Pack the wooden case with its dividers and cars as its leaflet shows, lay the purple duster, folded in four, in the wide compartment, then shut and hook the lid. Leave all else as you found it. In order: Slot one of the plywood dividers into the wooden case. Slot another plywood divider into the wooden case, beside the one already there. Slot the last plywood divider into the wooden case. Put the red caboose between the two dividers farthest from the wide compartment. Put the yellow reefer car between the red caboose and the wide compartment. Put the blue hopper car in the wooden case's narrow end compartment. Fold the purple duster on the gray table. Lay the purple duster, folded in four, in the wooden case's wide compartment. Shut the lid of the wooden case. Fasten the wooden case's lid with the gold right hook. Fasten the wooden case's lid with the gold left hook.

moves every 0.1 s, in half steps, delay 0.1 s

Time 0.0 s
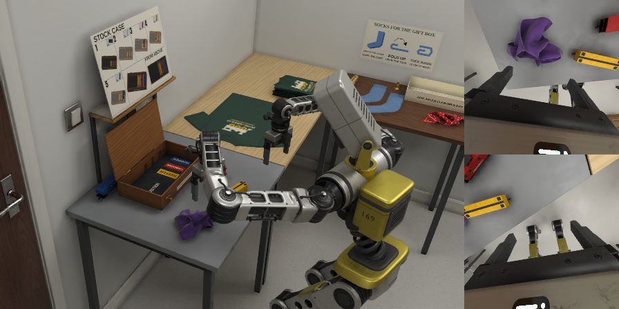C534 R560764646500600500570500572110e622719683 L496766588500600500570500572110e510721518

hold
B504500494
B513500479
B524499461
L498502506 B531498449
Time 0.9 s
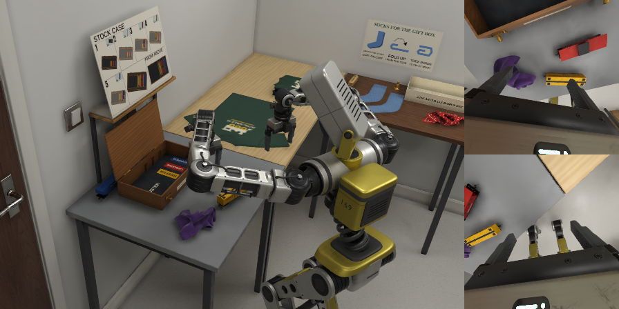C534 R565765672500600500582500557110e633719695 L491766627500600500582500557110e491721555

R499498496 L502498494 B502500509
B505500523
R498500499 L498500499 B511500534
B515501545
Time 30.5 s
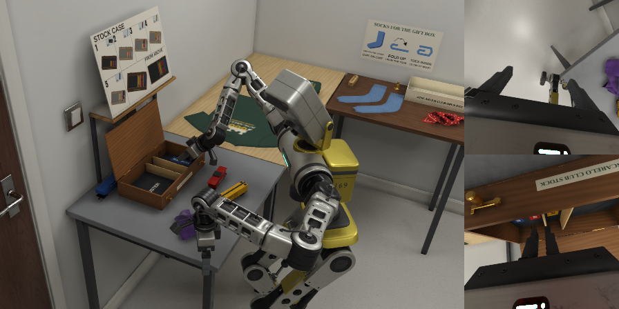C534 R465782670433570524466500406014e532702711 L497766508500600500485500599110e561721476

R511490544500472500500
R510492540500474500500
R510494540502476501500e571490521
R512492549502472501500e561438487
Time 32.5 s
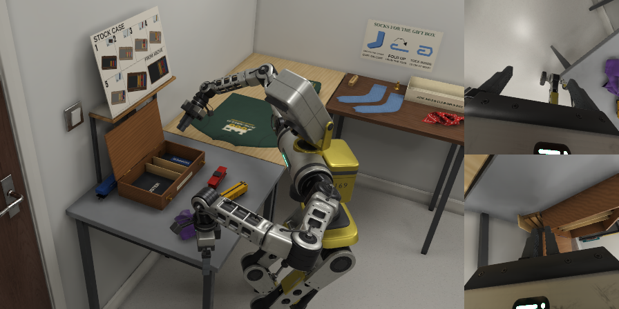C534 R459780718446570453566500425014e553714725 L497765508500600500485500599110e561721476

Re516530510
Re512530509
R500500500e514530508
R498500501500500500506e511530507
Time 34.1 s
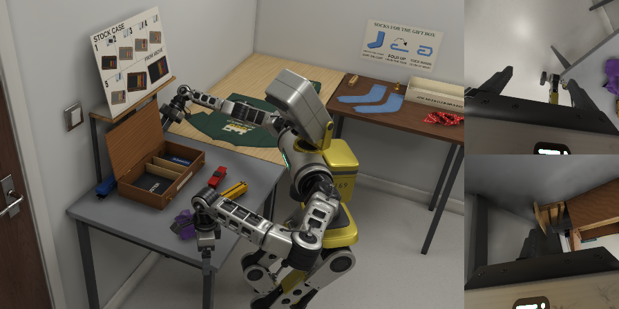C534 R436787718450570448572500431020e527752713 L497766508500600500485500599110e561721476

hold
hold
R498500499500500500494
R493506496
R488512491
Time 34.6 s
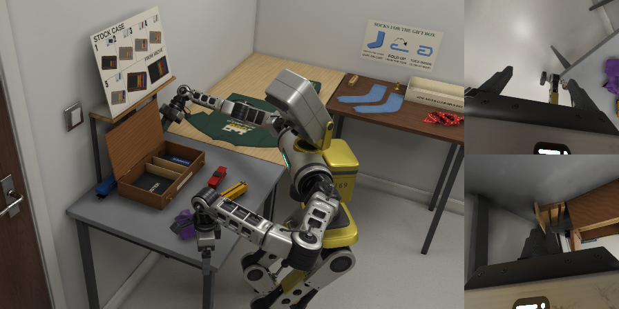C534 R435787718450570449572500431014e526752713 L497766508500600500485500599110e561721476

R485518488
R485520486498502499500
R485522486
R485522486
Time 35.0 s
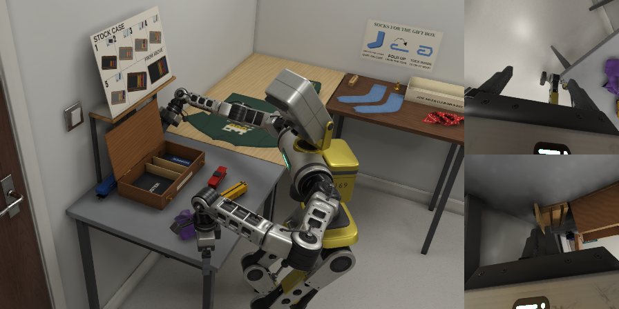C534 R432791715450569448572499430014e523753710 L497766508500600500485500599110e561721476

R487518486
R490514489
R493508494
hold
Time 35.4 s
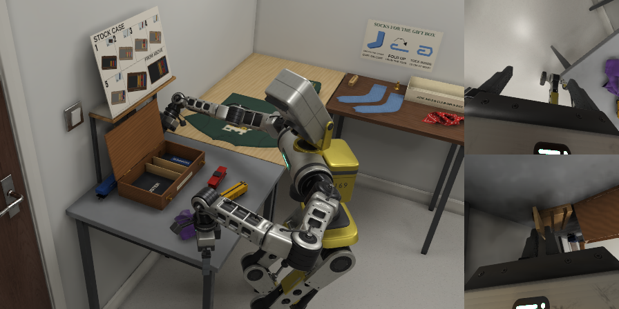C534 R430795712450570448572499430014e521754708 L497766508500600500485500599110e561721476

hold
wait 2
R500500500500500500486
hold
hold
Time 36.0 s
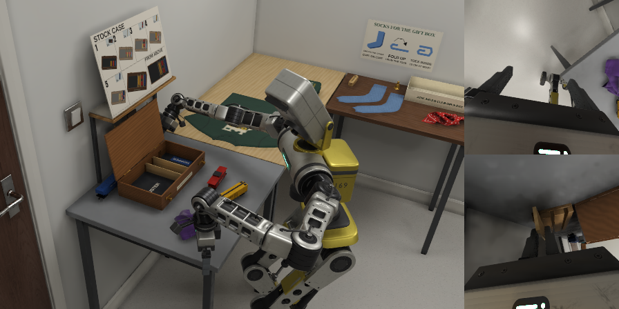C534 R429794712450570448572499430004e521754708 L497766508500600500485500599110e561721476

hold
R502498501
R503490503
R506480508
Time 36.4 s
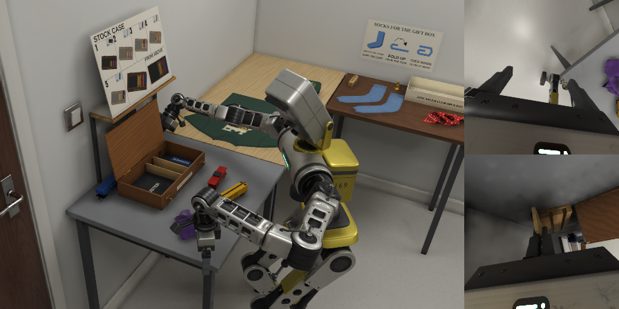C534 R430794713450570448572499430004e521754708 L497766508500600500485500599110e561721476

R516480517
R528486528
R544492547
R555496558
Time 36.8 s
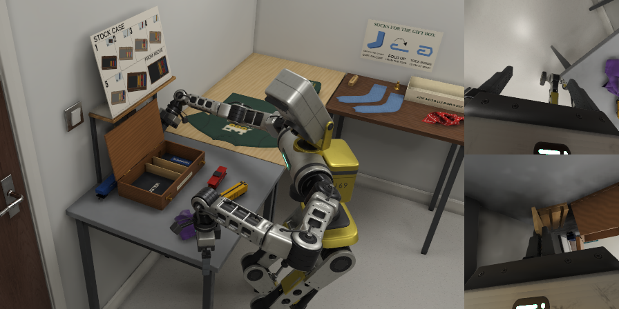C534 R434791718450570448571499430004e526753713 L497766508500600500485500599110e561721476

R560496563
R562498564
R568494555
R571486544500502500500
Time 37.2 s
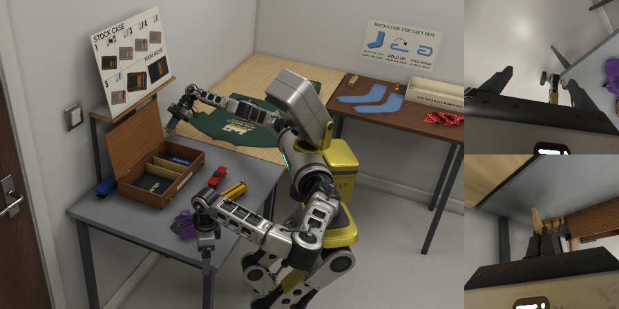C534 R448790731450569448571499430004e536751720 L497766508500600500485500599110e561721476

R561480520502504501500
R546478498500504500500e580442535
R539480485498504499500e563406529
R538482483498504499500e542374513
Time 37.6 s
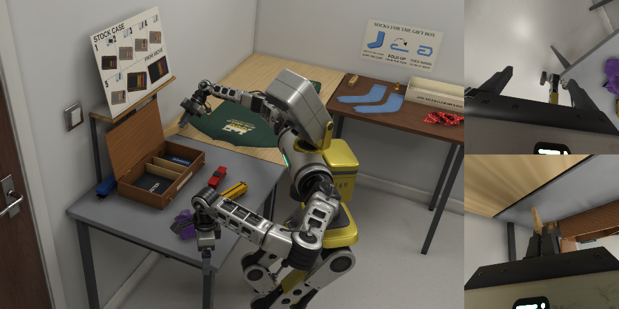C534 R460785735448570450569500428004e553738728 L497766508500600500485500599110e561721476

R543478478498506499500e532364498
R551474480498508499500e534382488
R557468480500510500500
R558468468500516500500
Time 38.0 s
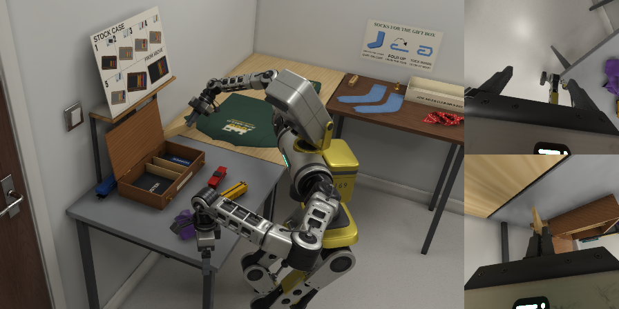C534 R470780730446570453566500424004e561712726 L497765508500600500485500599110e561721476

R551470456498522499500
R531480446498528499500
R509490440499534498500
R498496429499538498500
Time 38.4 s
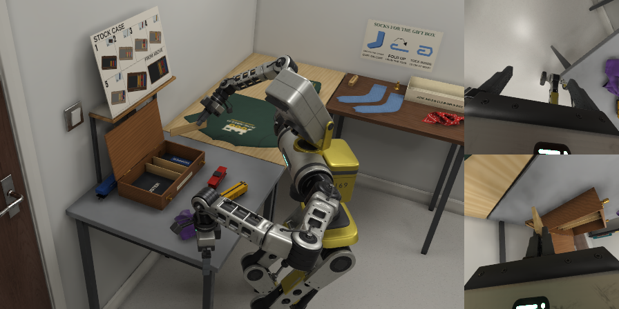C534 R479775720438569464550500413004e571697720 L497766508500600500485500599110e561721476

R493496426500540500500
R489498431499542502500
R486500436499542502500
R481502437501544502500
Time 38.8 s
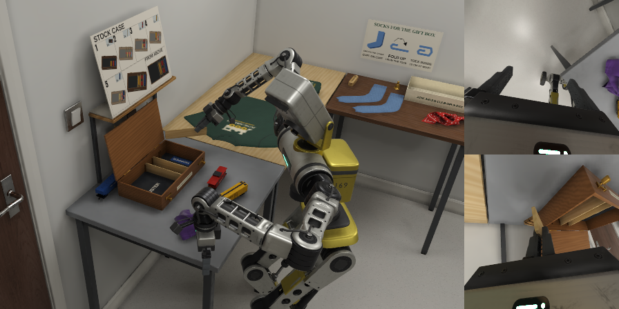C534 R476774703429569488516499401004e569688714 L497766508500600500485500599110e561721476

R480502435501546504500e441484480
R479504432501546504500
R479504432501544504500
R479502432501544504500
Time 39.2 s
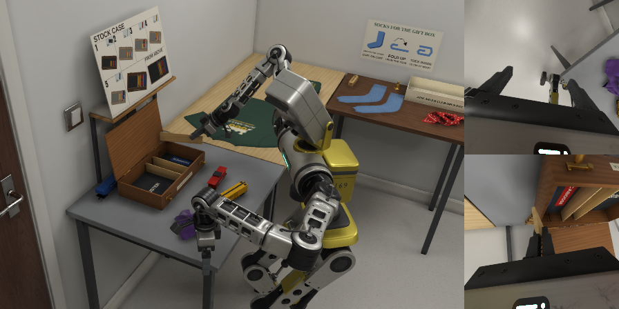C534 R472775690427568511486500401004e552686709 L497766508500600500485500599110e561721476

R483502440501540504500
R489502456501530502500e425520478
R491500473499518502500e458524495
R495498488
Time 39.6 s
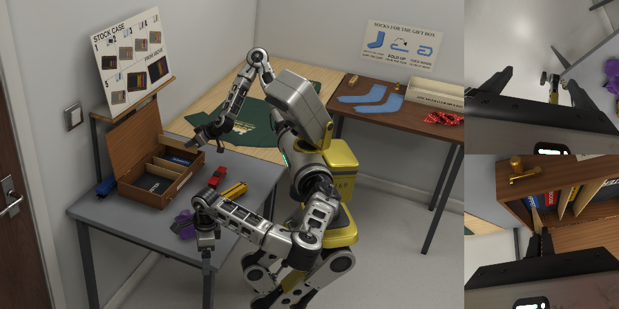C534 R469776679432566530460500408004e536689704 L497766508500600500485500599110e561721476

hold
Re502508509
hold
hold
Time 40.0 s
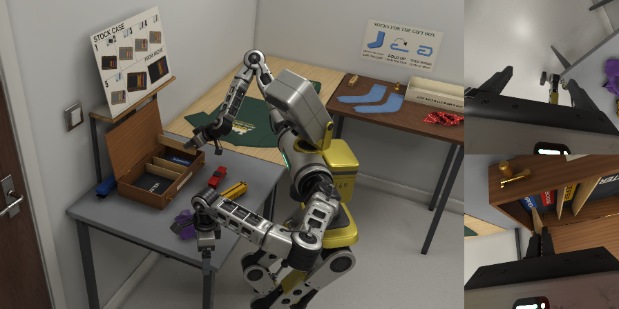C534 R469776678432566531458500409004e536691706 L497765508500600500485500599110e561721476

hold
hold
R503508497501500502500
R506514493
R506514493
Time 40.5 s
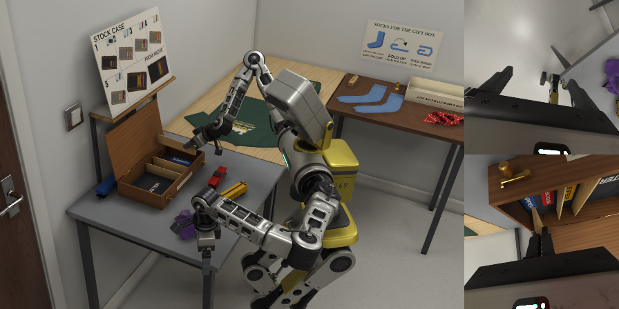C534 R469777677431565531459500409004e534692705 L497766508500600500485500599110e561721476

R505512497
R505510497
R505508497
R502510499
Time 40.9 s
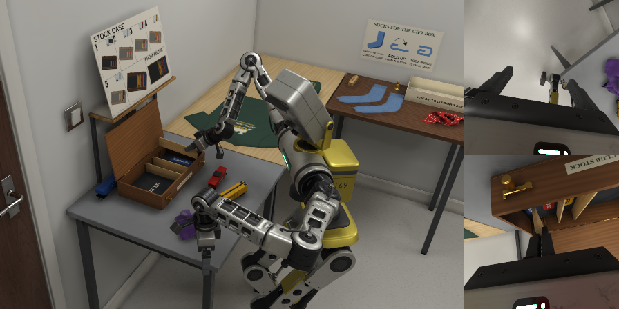C534 R471779676431565531459500409004e532693705 L497766508500600500485500599110e561721476

R502514501
R500518500497500495500
R499522502498500493500
R498526501498500493500
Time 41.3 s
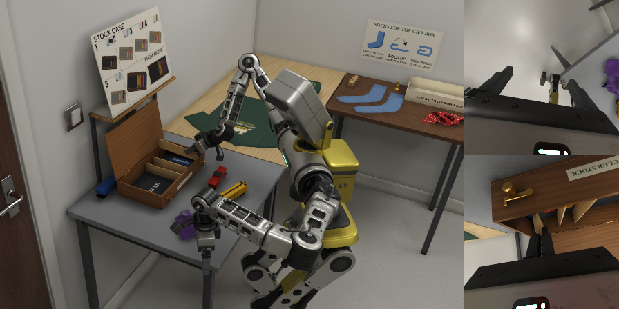C534 R470782677432567531459500409004e530695705 L497766508500600500485500599110e561721476

R498530501497500495500
R498534501
R500538500
R500530500
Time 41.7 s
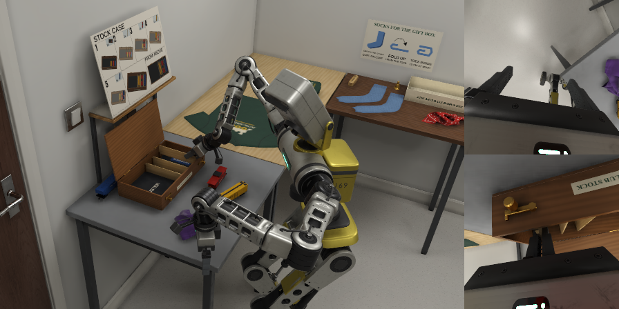C534 R470790677434569530459500409004e526699704 L497766508500600500485500599110e561721476

R500520500
R500510500
hold
hold
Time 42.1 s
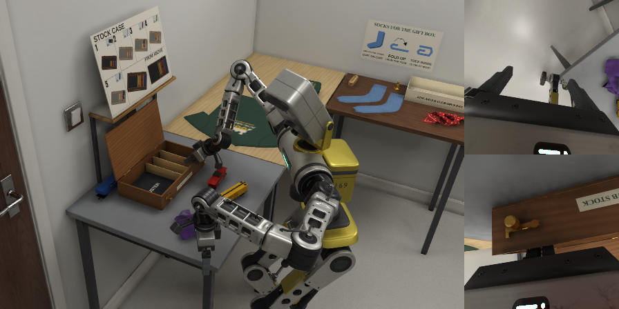C534 R470793677434569530459500409004e524701704 L497766508500600500485500599110e561721476

R500500500
hold
hold
R500500500500500500510
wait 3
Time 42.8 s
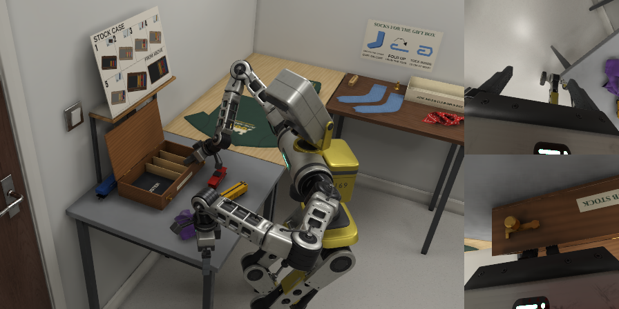C534 R470793677434569530459500409014e524701704 L497766508500600500485500599110e561721476

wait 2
R500488500
R500474500e519486507
R501452498e533472509
R502436499500500500536
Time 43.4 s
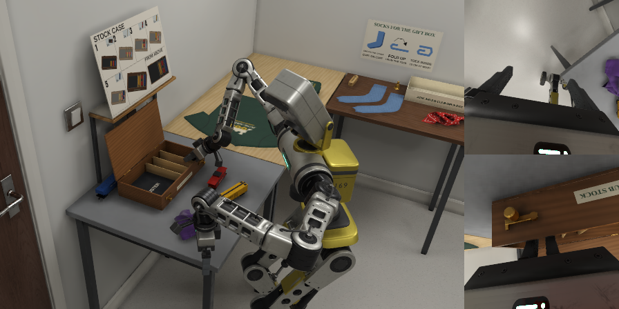C534 R470786677434569530459500409014e528698705 L497766508500600500485500599110e561721476

R508436494496504499500
R516444488488510497500
R528456480469528492500
R538466473450546487500
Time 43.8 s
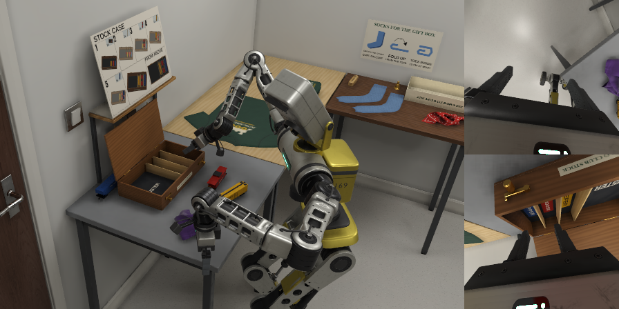C534 R474775674439574528449491414050e538690707 L497766508500600500485500599110e561721476

R547474465440554484500
R552480458439556482500
R555492455442560478500
R555502455446562476500
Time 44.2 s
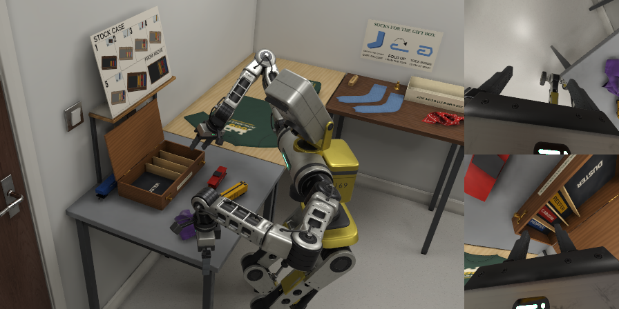C534 R485771665459590512417468454050e546692712 L497766508500600500485500599110e561721476

R557516457451566473500
R556526459457568468500
R554532458460566465500
R550532459463560468500
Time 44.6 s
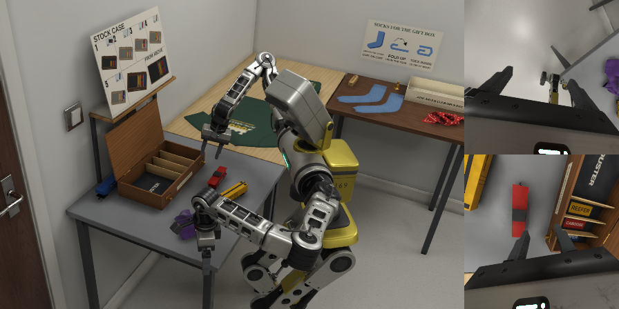C534 R497776656483598494402483510050e545696714 L497766508500600500485500599110e561721476

R537524470471546476500
R524514481481530485500
R511508490490514491500
R503504497497504497500
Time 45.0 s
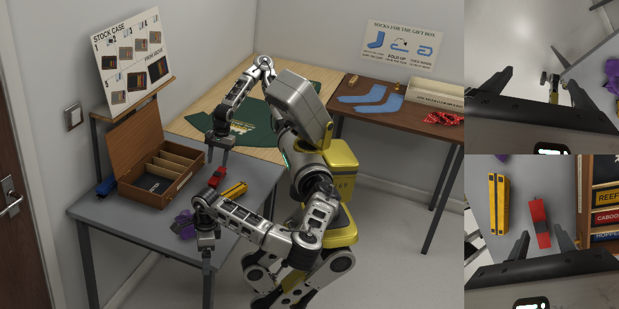C534 R503779651493598482407500536050e545700717 L497766508500600500485500599110e561721476

hold
hold
hold
R501512498
R501524496
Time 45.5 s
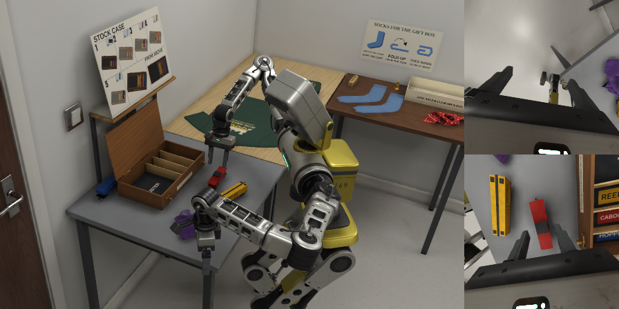C534 R503780651493598481407500536050e544700717 L497766508500600500485500599110e561721476

R502538494
R502546494
R503540497
R502528499
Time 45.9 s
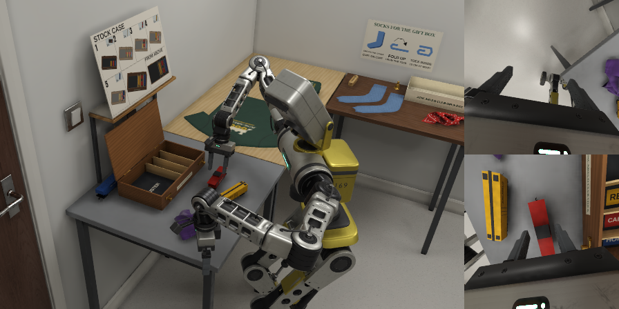C534 R503788650493598482407500536050e539701714 L497766508500600500485500599110e561721476

R500516500
hold
R500500500
hold
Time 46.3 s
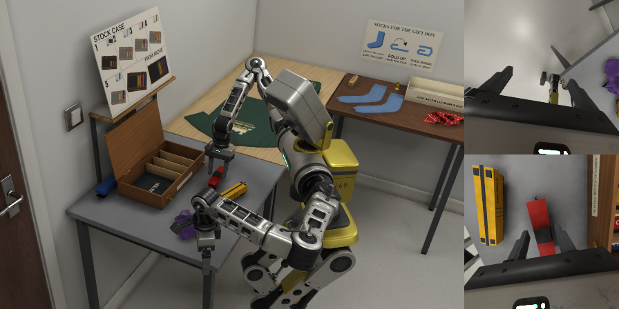C534 R503791650493598481407500536050e538701714 L497766508500600500485500599110e561721476

R500500500500500500477
R500500500
hold
hold
R500498500
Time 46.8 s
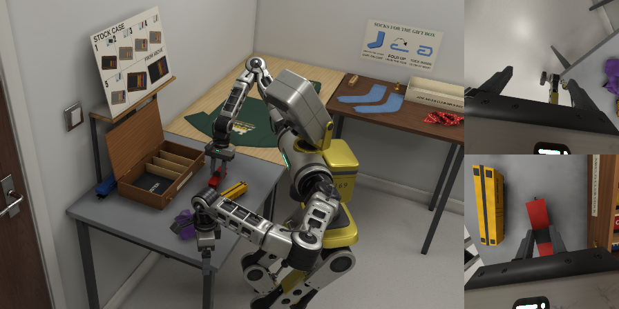C534 R503791650493598481407500536030e538701714 L497766508500600500485500599110e561721476

R500488500500500500495
R500472500
R500448500
R498426499502502501500
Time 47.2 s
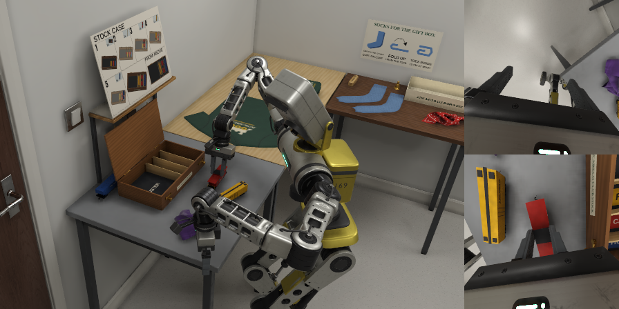C534 R503785650493598481407500536031e542700715 L497766508500600500485500599110e561721476

R495418503
R490420508500504500500
R475438516501522498500
R462458525503544497500
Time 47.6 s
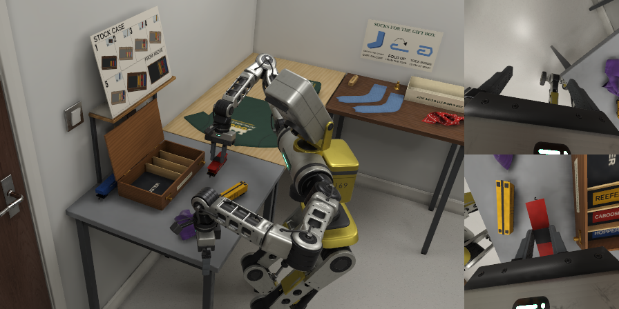C534 R502770651492598482408500540031e548697716 L497766508500600500485500599110e561721476

R453470531503556497500
R447478536503558497500
R445488535505558497500
R446496533505558497500
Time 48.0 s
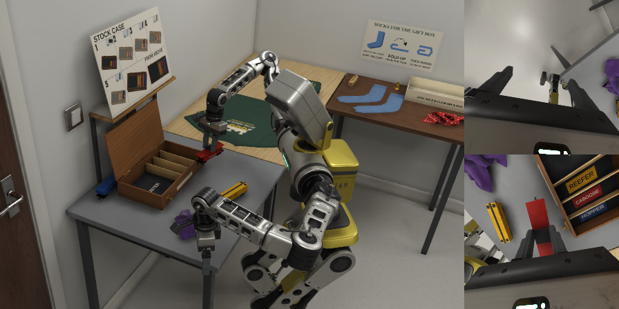C534 R491764658489599489433501574031e547691712 L497766508500600500485500599110e561721476

R444500531502556499500
R444508531501554502500
R445514529501554502500
R445516527501554502500
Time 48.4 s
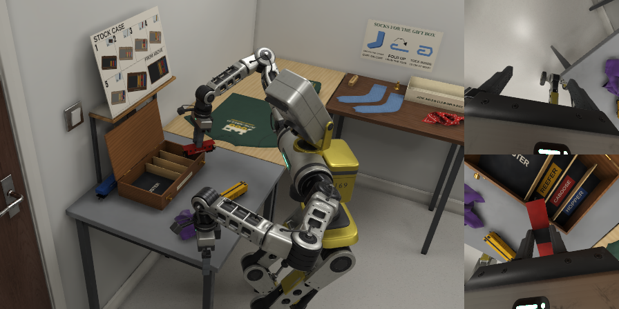C534 R477765666486599497475499597031e541687706 L497766508500600500485500599110e561721476

R441518528501556504500e461506482
R440518530501556504500e460522494
R441518528500558506500e460528496
R443518526500556506500e463522492
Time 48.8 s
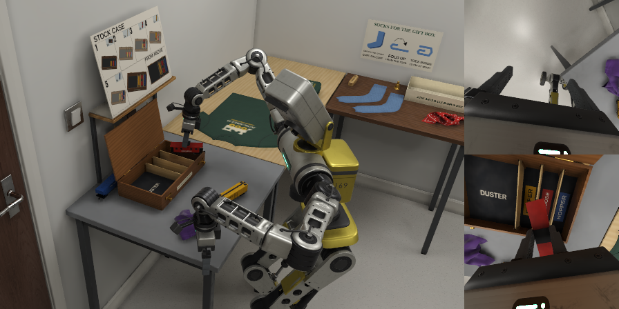C534 R466769671484599503512499599031e533690703 L497766508500600500485500599110e561721476

R457514522498542506500e470512488
R472508513499528504500e481510493
R486502505499514502500e491512502
Re498512508
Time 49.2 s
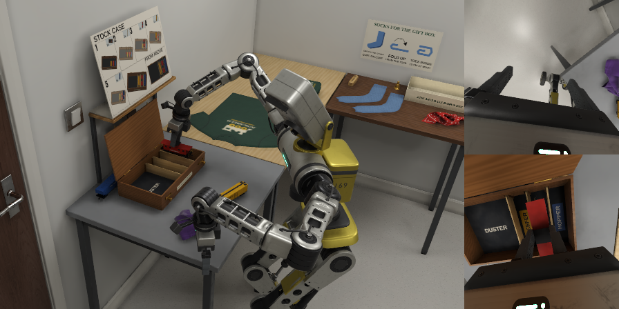C534 R457772675482598508541500591031e528693702 L497766508500600500485500599110e561721476

R499498502
R501500502500500500500
R500500500
hold
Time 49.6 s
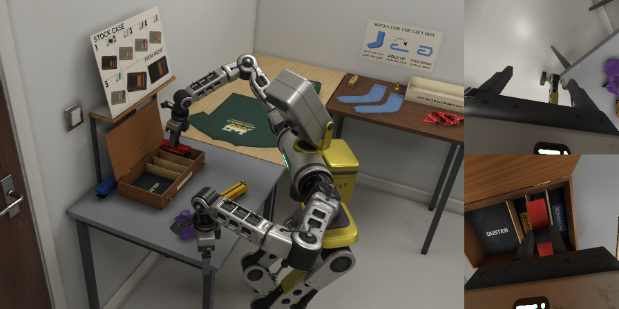C534 R457772675482598508541500591031e528694702 L497766508500600500485500599110e561721476

hold
hold
R498508499
R496520499
R496532501
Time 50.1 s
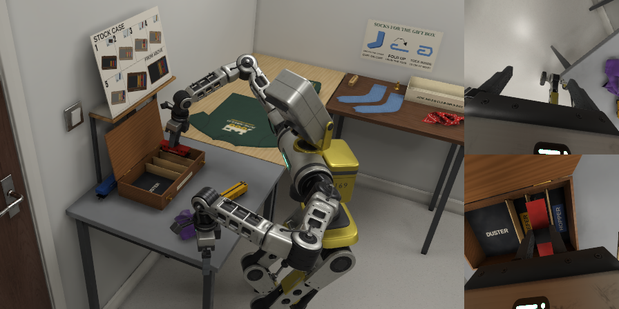C534 R457774675482598508541500591031e527695702 L497766508500600500485500599110e561721476

R498540501
R500546500
R500546500
R500538500
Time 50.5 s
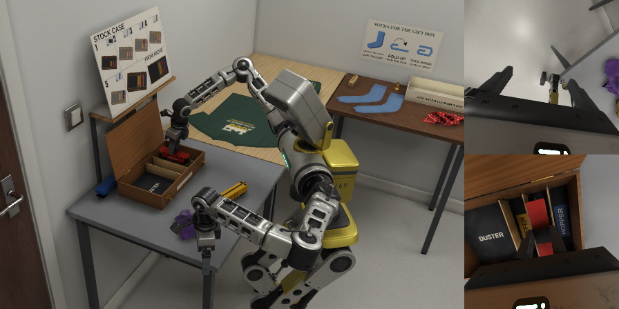C534 R456783676482598508541500591031e524698701 L497766508500600500485500599110e561721476

R501528498
R501520498
R500516500
hold
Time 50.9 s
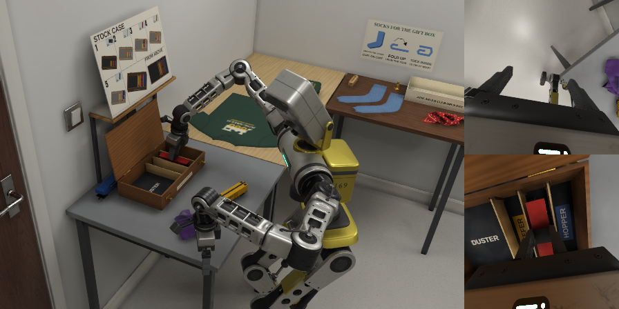C534 R456789675482598508541500591031e522700701 L497766508500600500485500599110e561721476

R500502500
hold
hold
R500500500500500500510
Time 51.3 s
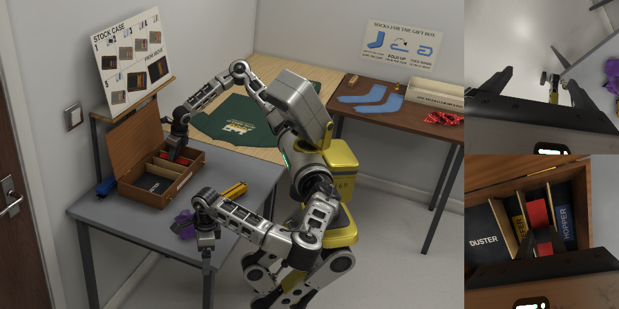C534 R456789675482598508541500591031e522700701 L497766508500600500485500599110e561721476

R500500500500500500508
hold
hold
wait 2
R500488500
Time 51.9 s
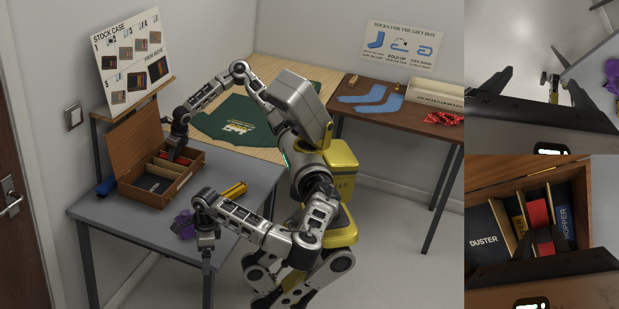C534 R456789675482598508541500591039e522700701 L497766508500600500485500599110e561721476

R500474500
R500454500
R502438499500500500511
R510426494
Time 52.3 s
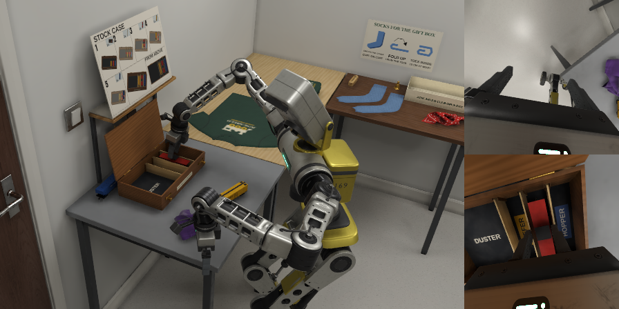C534 R456782675482598508541500591039e525697702 L497766508500600500485500599110e561721476

R524424486502498501500
R554448469501492502500
R578476454503484505500
R583492454503484505500
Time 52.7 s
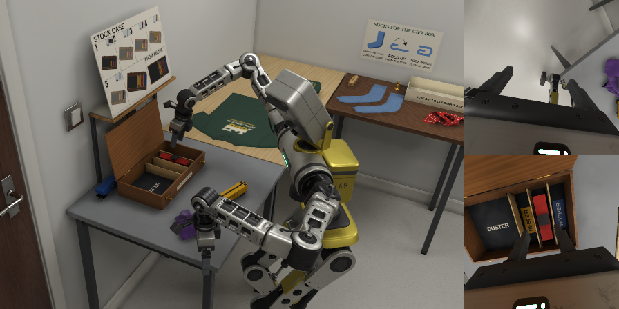C534 R467768669479597508535500594050e534691705 L497766508500600500485500599110e561721476

R571498459501486502500
R549502470499490502500
R529502483500494500500
R515500491
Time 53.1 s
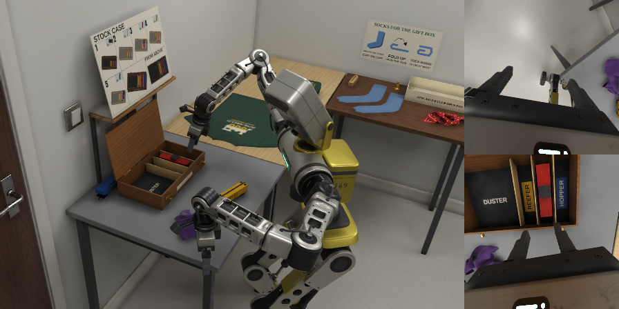C534 R478768662476597507527500596050e539689706 L497766508500600500485500599110e561721476

hold
R500500500500500500500
R500500500
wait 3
B496500502
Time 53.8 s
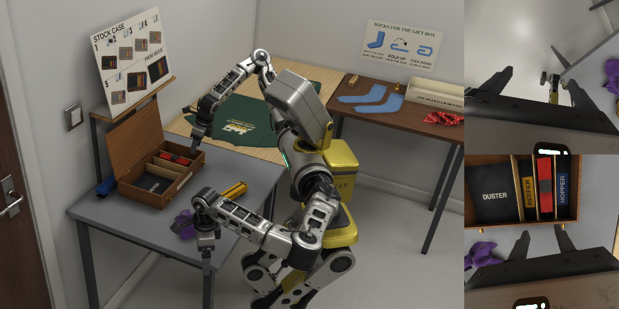C534 R480768662476597507527500596050e540689706 L497766508500600500485500599110e561721476

B486500509
R502500501 B472499519
B458499528
R502498499 L504498499 B448499535
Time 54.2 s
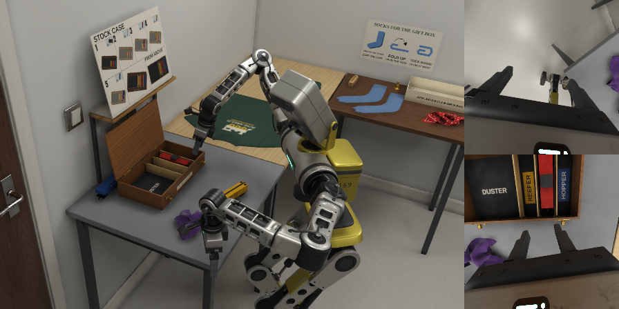C534 R485768659476597506523499597050e545689705 L509766506500600500481500598110e578721477

B443498538
B443498539
B447498537
B454498531
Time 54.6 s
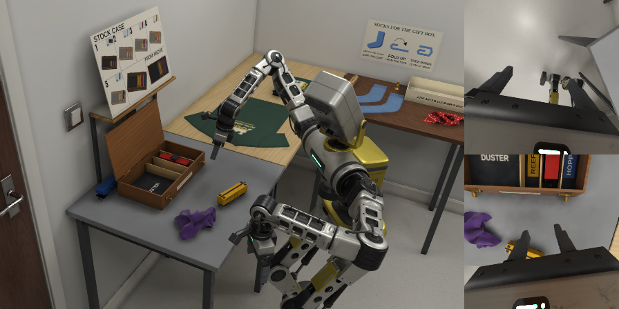C534 R504768651475597503512500599050e557689704 L545765502500600500470500595110e618721481

B465499523
R498502501 B479500514
R498502501 L496502501 B494500507
B504500510
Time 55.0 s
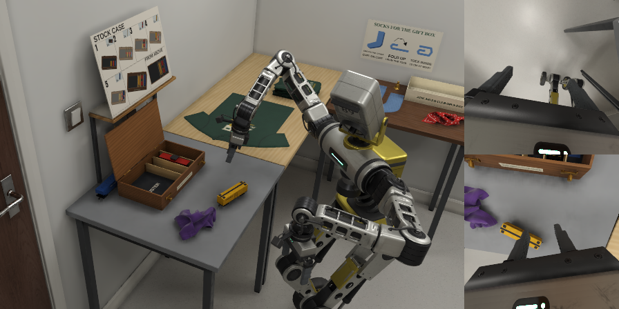C534 R515768648475597502505500600050e563689704 L565765502500600500464500593110e634721485

B509500521
R499500498 L501500498 B512500536
L503500497 B514501548
B517501558
